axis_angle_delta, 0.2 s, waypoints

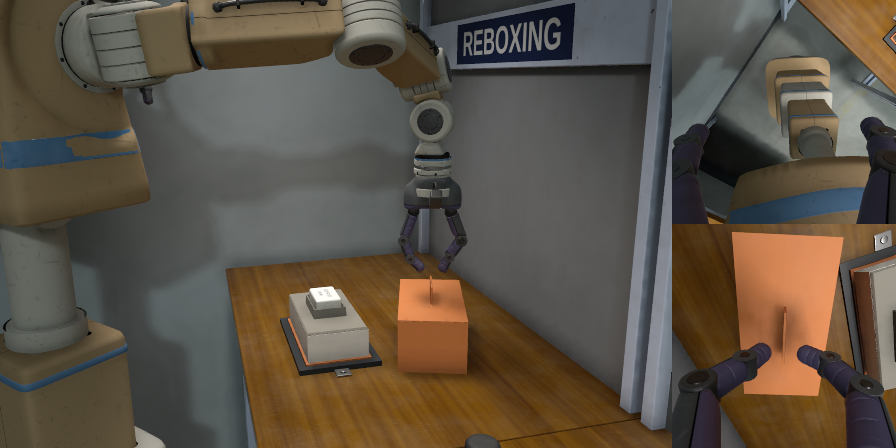R 407 -498 148, 0 0 -100, -50 87 0, 21, tips 0 -19 146, 0 19 146. L 265 100 424, 0 0 -100, 0 -100 0, 126, tips 0 75 146, 0 -74 147. Base. Camera -473 -967 459, 77 59 -24, 60 -80 -2

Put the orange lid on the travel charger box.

right position: 0.0 0.0 -1.8; gripper: 2.2; thumb: 0.0 0.0 0.0; index: 0.0 0.0 -0.1
left position: 0.0 0.0 0.0
base: 0.0 0.0 0.0
